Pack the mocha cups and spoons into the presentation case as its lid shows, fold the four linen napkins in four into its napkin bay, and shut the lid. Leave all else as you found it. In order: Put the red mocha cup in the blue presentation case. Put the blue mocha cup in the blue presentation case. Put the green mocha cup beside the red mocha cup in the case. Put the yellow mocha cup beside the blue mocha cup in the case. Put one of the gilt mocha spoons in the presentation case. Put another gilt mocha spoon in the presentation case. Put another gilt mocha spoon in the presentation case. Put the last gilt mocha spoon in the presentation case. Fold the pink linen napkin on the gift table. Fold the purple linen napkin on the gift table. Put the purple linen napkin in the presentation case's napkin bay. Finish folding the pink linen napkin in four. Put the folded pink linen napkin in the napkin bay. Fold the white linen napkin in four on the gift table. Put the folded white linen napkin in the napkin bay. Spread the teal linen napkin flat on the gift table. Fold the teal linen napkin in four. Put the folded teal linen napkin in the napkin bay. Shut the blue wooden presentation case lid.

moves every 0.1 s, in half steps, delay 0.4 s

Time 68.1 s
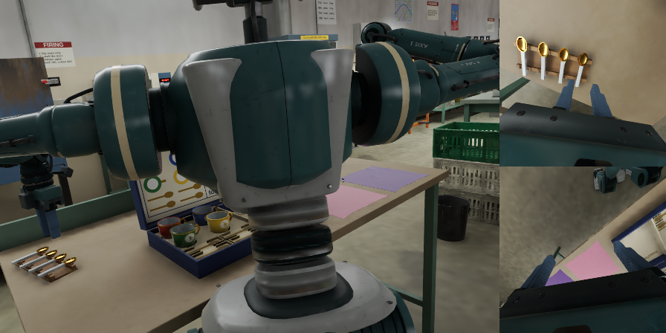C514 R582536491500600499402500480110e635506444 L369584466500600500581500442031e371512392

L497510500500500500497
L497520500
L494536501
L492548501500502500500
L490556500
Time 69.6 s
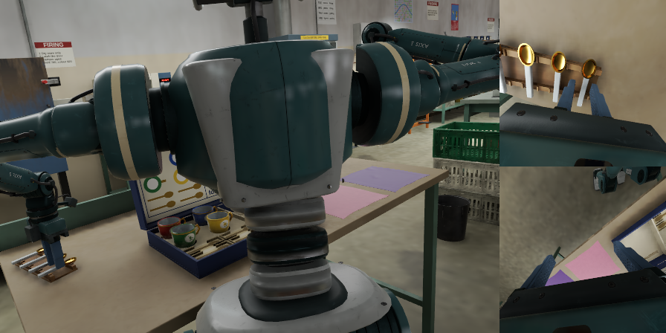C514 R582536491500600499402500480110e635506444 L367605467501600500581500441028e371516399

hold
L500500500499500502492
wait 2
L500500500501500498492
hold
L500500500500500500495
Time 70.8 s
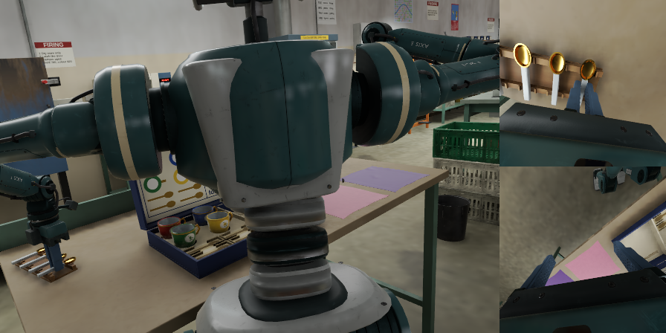C514 R582536491500600499402500480110e635506444 L367607466500600500581500441009e371516400

hold
L500494500
L500486500
L500474500
L500464500
L503458500
L510460497
L526468495498502499500
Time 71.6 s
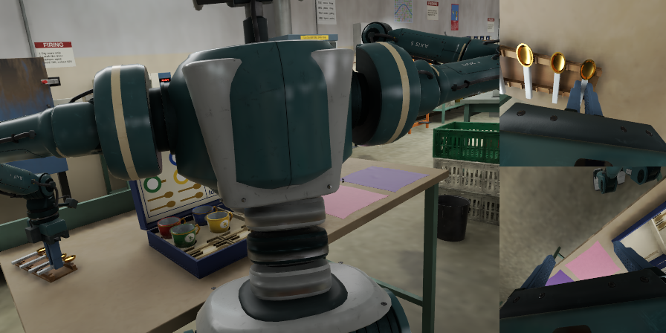C514 R582536491500600499402500480110e635506444 L367605467500600500581500441009e371516399

L548474493498506499500
L566482489500508500500
L578490485500508500500
L586492484500510500500
L588492485500510500500
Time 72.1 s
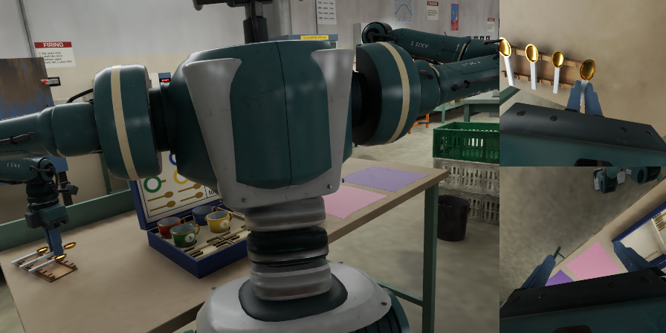C514 R582536491500600499402500480110e635506444 L371595466500600500580500440009e371514396

L588492485500510500500
L588494485498510499500
L588494485498510499500
L588492485498510499500e497498530
L589492484500510500500
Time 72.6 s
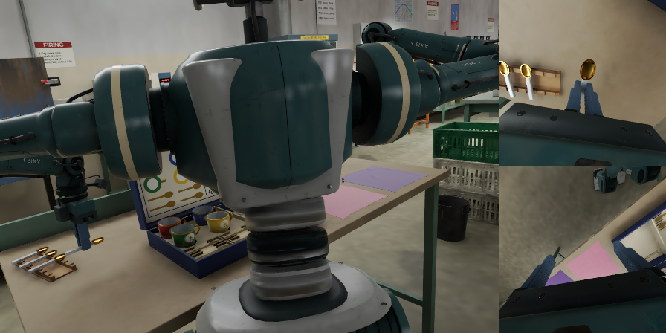C514 R582536491500600499402500480110e635506444 L392592462500600500575500434009e371514393

L588492485500510500500
L588494485498510499500
L587492490500508500500
L584494497500508500500
L578496508e520508587
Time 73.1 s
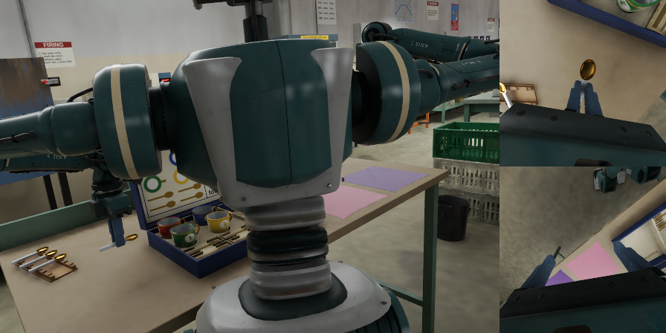C514 R582536491500600499402500480110e635505444 L416590458500600500568500427009e371514400

L574498525e527506595
L568500535e532510591
L566502541e537510587
L565502543501502498500
L567500544
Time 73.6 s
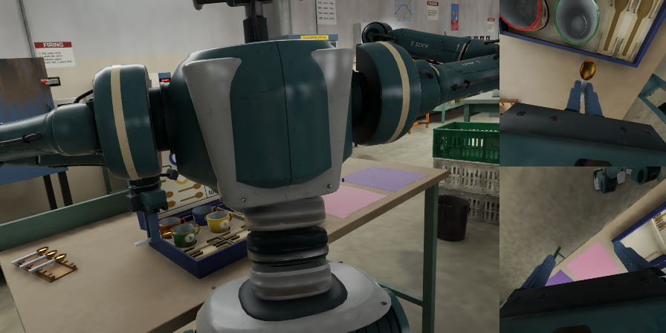C514 R582537491500600499402500480110e635506444 L437588457500600500564500423009e373517418

L567500544
L565502543
L565502543
L565500543
L565500543
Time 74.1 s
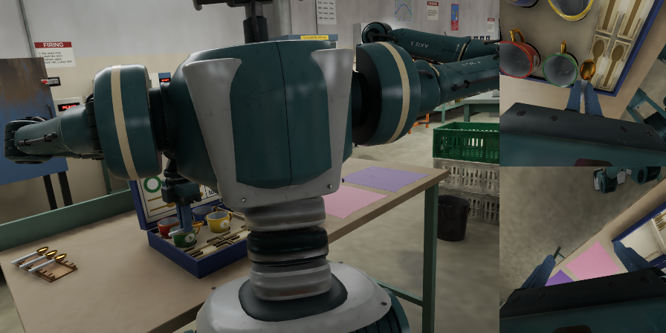C514 R582536491500600499402500480110e635506444 L455589468500600500563500422009e384519441

L565502543
L564504542
L553508536e554502535
L541514528
L526522519
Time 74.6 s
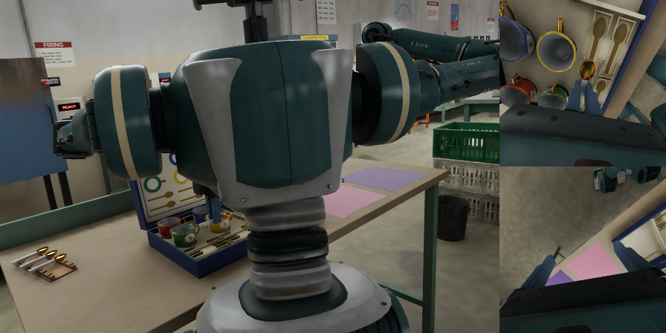C514 R582536491500600499402500480110e635506444 L472589480500600500563500422009e399522457

L513528510
L503524502
L500518500
hold
hold
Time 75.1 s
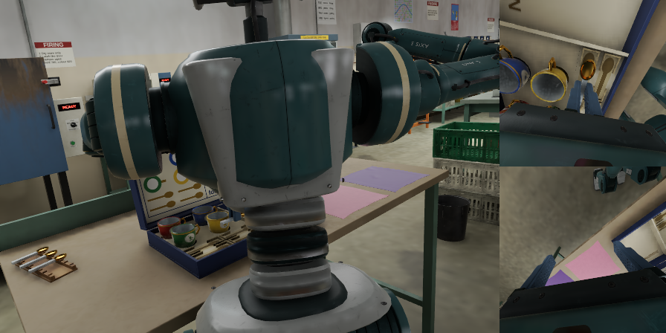C514 R582536491500600499402500480110e635506444 L484593487500600500563500422009e412524466

hold
L500504500
L501510498
L502518497
L504522498
L503522500
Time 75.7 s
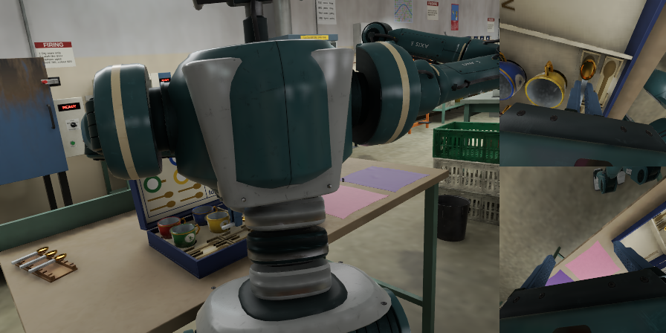C514 R582536491500600499402500480110e635506444 L484596487500600500563500422009e413526466

L500520500
L500516500
L500510500
hold
hold
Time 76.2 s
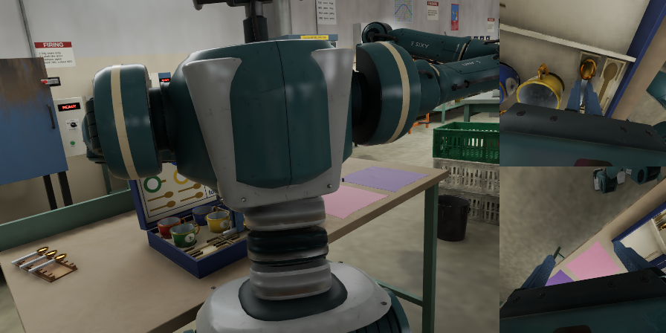C514 R582536491500600499402500480110e635506444 L485601487500600500563500422009e414529465

L500508500500500500510
L500508500500500500508
hold
hold
hold
hold
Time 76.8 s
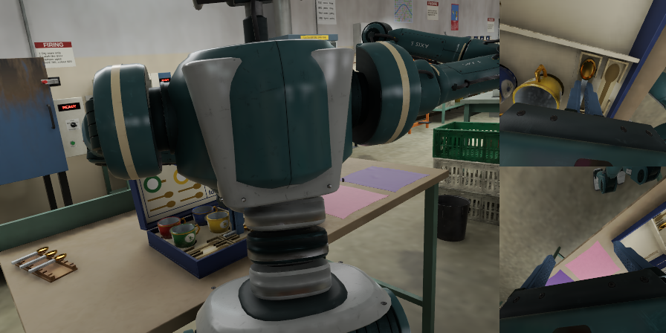C514 R582536491500600499402500480110e635506444 L484602487500600500563500422010e414530465

L505500494
L505492494
L504476498
L500462500
L497456500
L494458498500500500511
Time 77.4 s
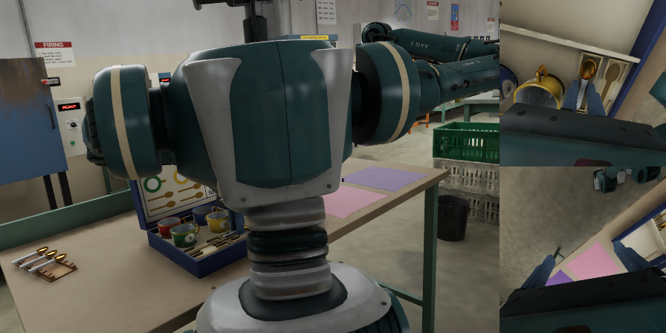C514 R582537491500600499402500480110e635506444 L484602487500600500563500422017e414530465

L481464489
L464472478
L443482466
L428490457
L420496451
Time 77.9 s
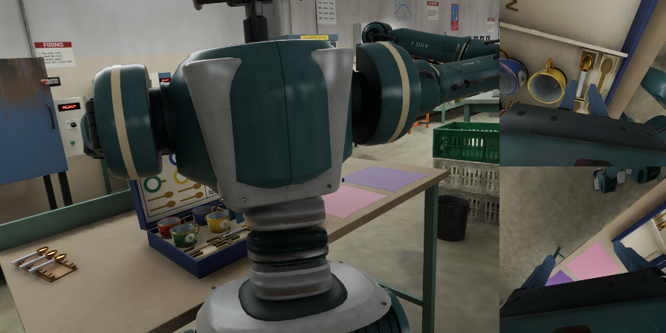C514 R582536491500600499402500480110e635506444 L484592486500600500563500422027e412525466

L418498449
L418498449e431486429
L418498449e434484421
L418496449e437482414
L415496450
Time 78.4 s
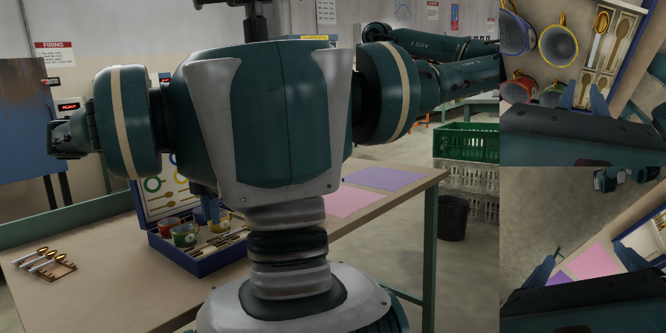C514 R582536491500600499402500480110e635506444 L466589476501600500563500422028e397522455

L416498453
L416498455
L415500470499496502500
L411502486499494502500
L408504504500492500500
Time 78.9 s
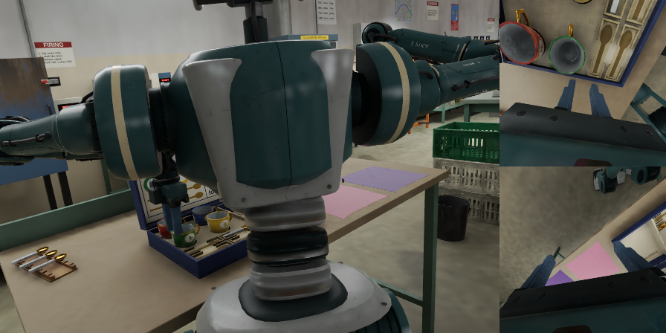C514 R582537491500600499402500480110e635506444 L444588463501600500563500422028e379518433

L407504516500492500500
L406504520499490502500
L406506523500490500500
L406506523500492500500
L405506522500492500500
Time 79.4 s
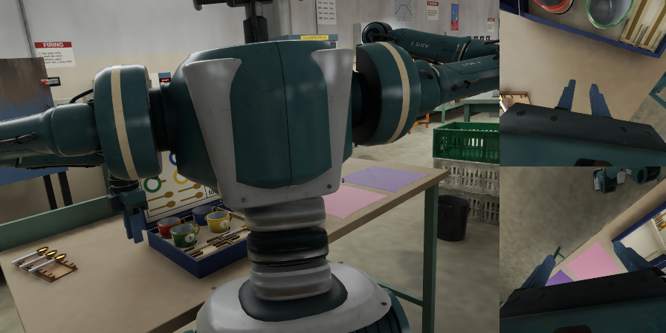C514 R582536491500600499402500480110e635506444 L421588459501600500566500425028e371515407

L406504523500490500500
L406506523502490501500
L407506521502490501500
L407506521500490500500
L406504523499492502500
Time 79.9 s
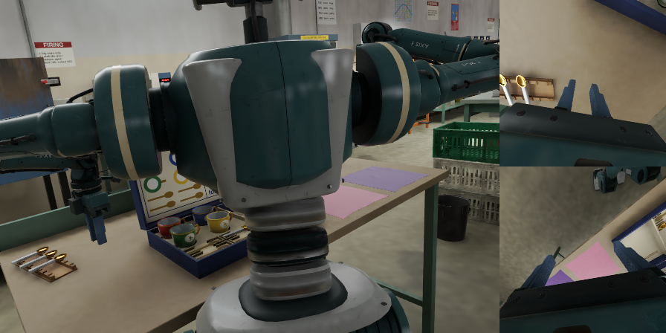C514 R582536491500600499402500480110e635506444 L396590465501600500572499431028e371514397

L407506521499492502500e498496523
L417510518502490501500
L428512517502492501500
L452524512
L474532508
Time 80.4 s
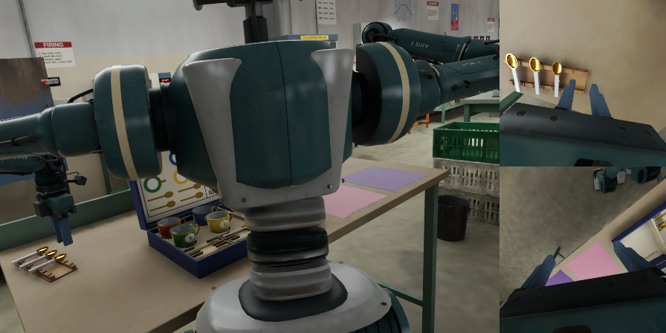C514 R582536491500600499402500480110e635506444 L371591471501600499578499437028e371514398

L490538503
L497538500
L500540500
L500538500
L500528500
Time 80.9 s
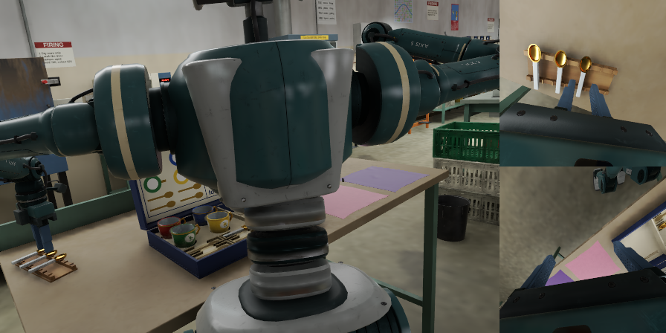C514 R582536491500600499402500480110e635506444 L357597474500600499581499441028e371515404

L500518500
hold
hold
hold
L500500500500498500492
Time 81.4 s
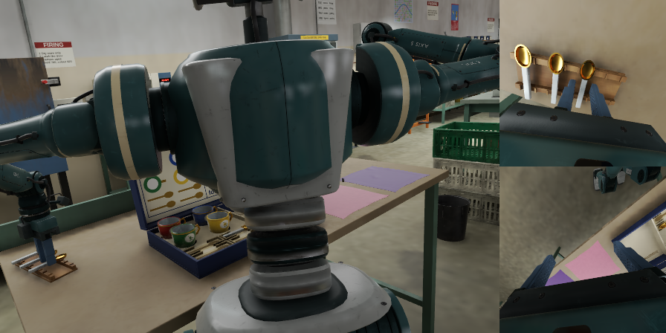C514 R582536491500600499402500480110e635506444 L357606474500600500581499441028e372518408

hold
hold
L500500500500500500492
hold
L500500500500500500495
hold
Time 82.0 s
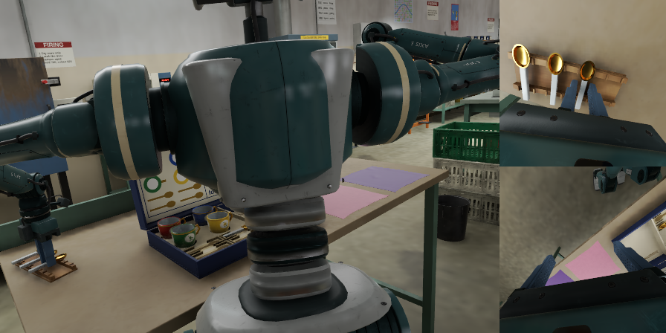C514 R582536491500600499402500480110e635506444 L357607474500600500581499442020e372518408

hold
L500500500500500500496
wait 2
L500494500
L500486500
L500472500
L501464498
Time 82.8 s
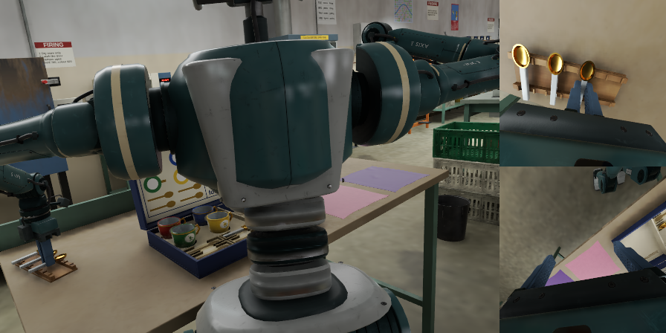C514 R582536491500600499402500480110e635506444 L357607474500600500581499442009e372518408

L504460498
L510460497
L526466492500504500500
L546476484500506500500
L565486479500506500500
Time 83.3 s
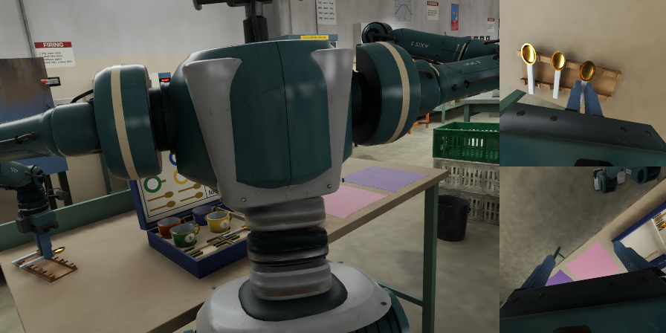C514 R582536491500600499402500480110e635506444 L358601473500600500581500442009e371517406

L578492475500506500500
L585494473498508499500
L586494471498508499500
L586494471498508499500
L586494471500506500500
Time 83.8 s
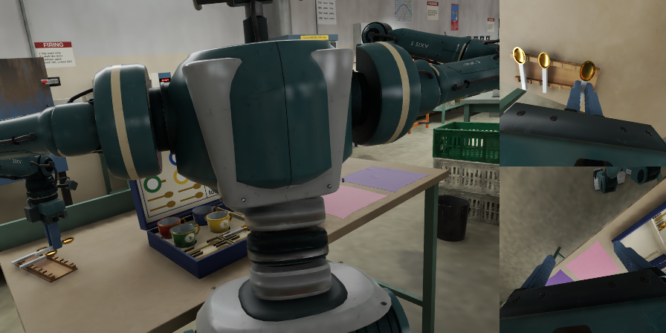C514 R582536491500600499402500480110e635506444 L369594470500600500579500438009e371514399

L585496473500506500500
L585496473498508499500
L587496473498508499500
L587494473500508500500
L586494471500508500500
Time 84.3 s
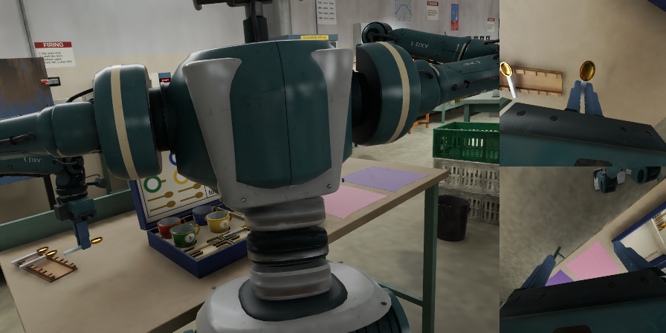C514 R582536491500600499402500480110e635506444 L391592463499600500575500433009e371514394

L585494473498508499500e497500530
L585494473498508499500e501500543
L586494474500508500500
L586496474500508500500
L577496480498506499500
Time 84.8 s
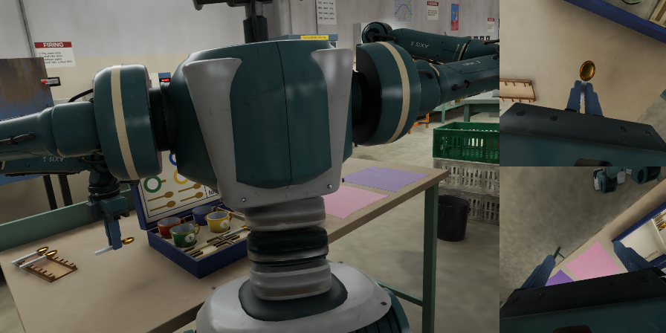C514 R582536491500600499402500480110e635506444 L414590455499600500570500428009e371515396

L548498488498504499500
L518500496
hold
hold
L510500507
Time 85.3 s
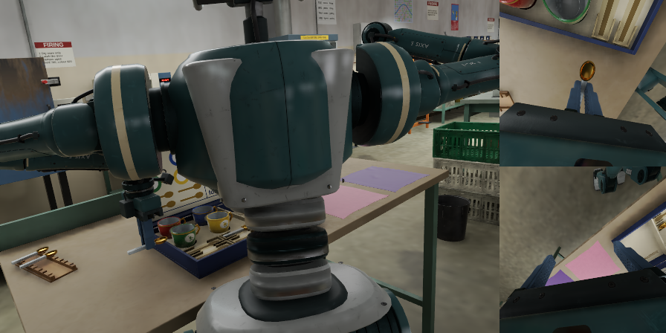C514 R582536491500600499402500480110e635506444 L436589449500600499565500424009e372517411

L521500515
L540502527
L555502536501502498500
L565502543e540512594
L570500544e547510594
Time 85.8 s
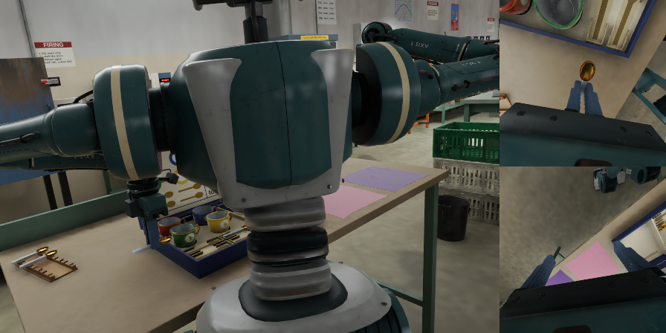C514 R582536491500600499402500480110e635506444 L438589449500600499564499424009e373517414

L570500544503502500500e553510589
L571502542e555512580
L571502542e560514574
L573502539e563512569
L573502536e565510563
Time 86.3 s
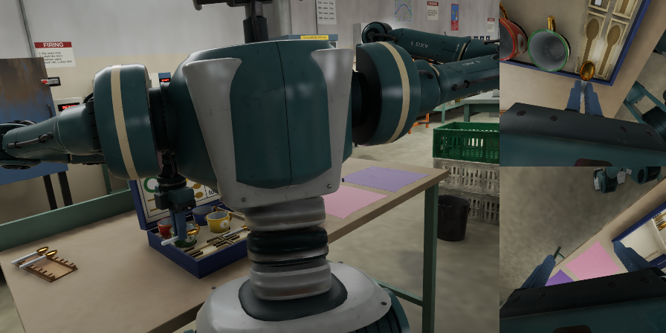C514 R582536491500600499402500480110e635506444 L453589459500600499564499423009e381520435

L573502536
L573502536
L573504536
L567506534
L559510531
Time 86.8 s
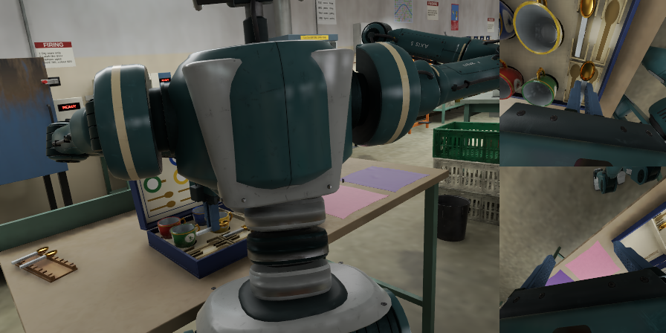C514 R582536491500600499402500480110e635506444 L472590470500600500563500422009e397523455

L542518521
L523524512
L508522506
L502516501
L500510500
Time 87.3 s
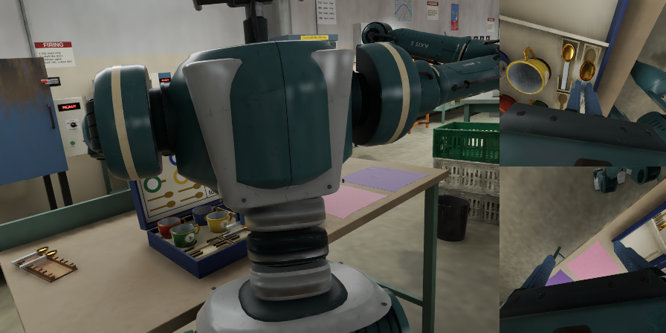C514 R582536491500600499402500480110e635506444 L490592479500600500563500422009e414526466

hold
L500500500
hold
hold
L500502500
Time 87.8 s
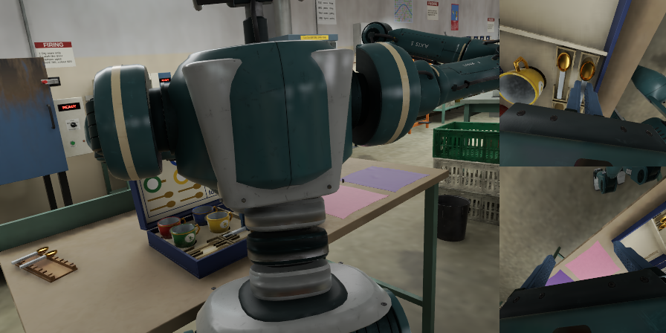C514 R582536491500600499402500480110e635506444 L492596480501600500563500422009e418529467

L500506500
L500512500
L500516500
L501518498
L501518498
L500514500
L499510502
hold
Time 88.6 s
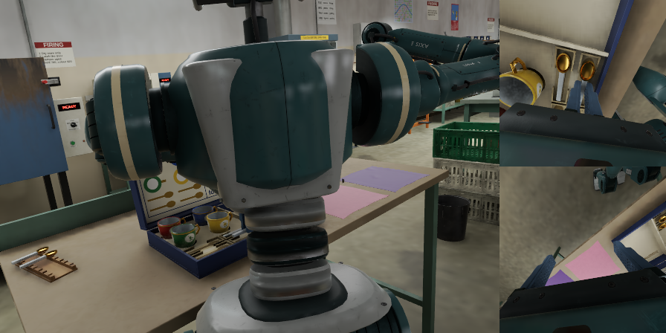C514 R582536491500600499402500480110e635506444 L492599480501600501563500422009e418530467

hold
hold
L501500498500500500510
L501500498500500500508
hold
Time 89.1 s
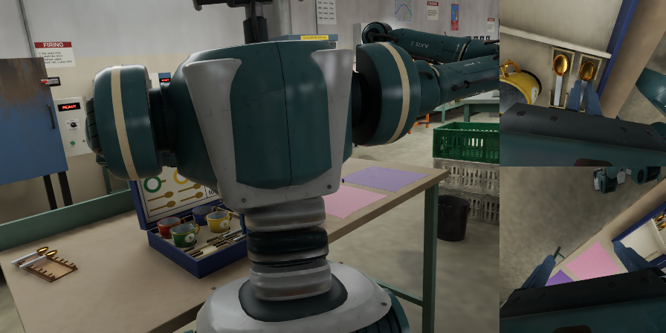C514 R582536491500600499402500480110e635506444 L492602480501600501563500422009e418532467

hold
hold
hold
L500494500
L500486500
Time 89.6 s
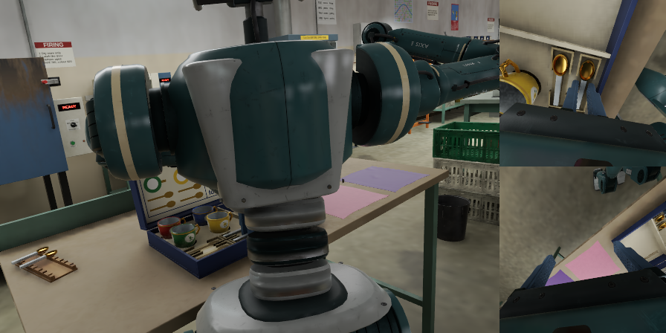C514 R582536491500600499402500480110e635506444 L492602479501600501563500422017e418532467

L499472502
L499462502
L498456499
L495458496500500500511
L479464495
L460474490
L435484484
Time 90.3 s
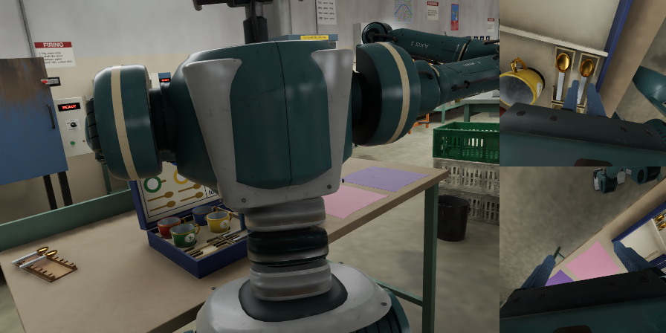C514 R582536491500600499402500480110e635506444 L492597480501600501563500422017e418529467

L418492479e425482457
L408498477e419484445
L405498477e422484437
L405498477
L405498477
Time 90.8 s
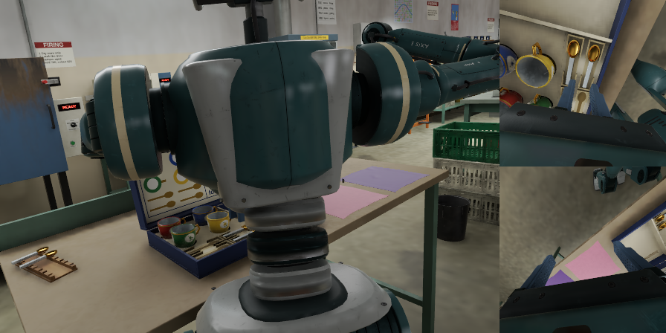C514 R582537491500600499402500480110e635506444 L483588477501600501563500423028e409525464

L406500476
L406498476
L406498476
L405500477
L407500481
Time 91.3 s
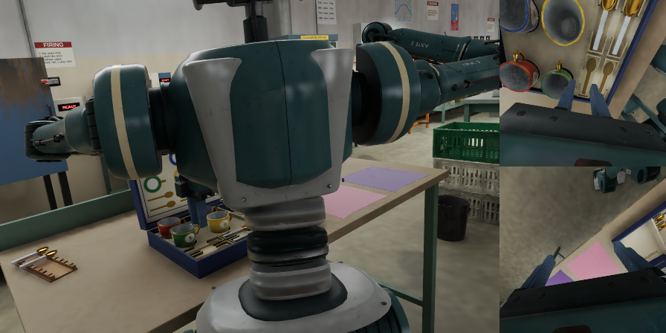C514 R582536491500600499402500480110e635506444 L459588471501600501563500422028e388521446

L406500486497498500500
L405502497499496502500
L405504507500492500500
L405504514500492500500
L407504518500492500500
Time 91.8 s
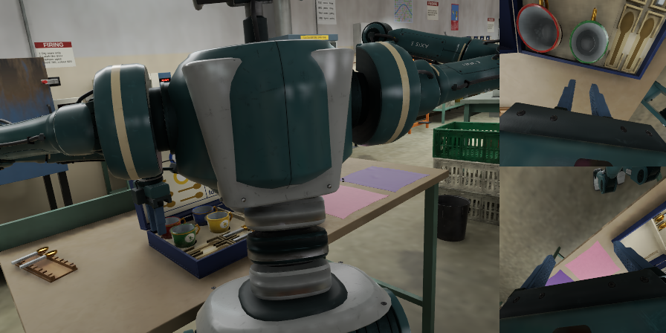C514 R582536491500600499402500480110e635506444 L434587465501600501563500422028e374517421

L406504520500492500500
L405506522500490500500
L405506522500490500500
L407504521502490501500
L407504521502492501500e499496502
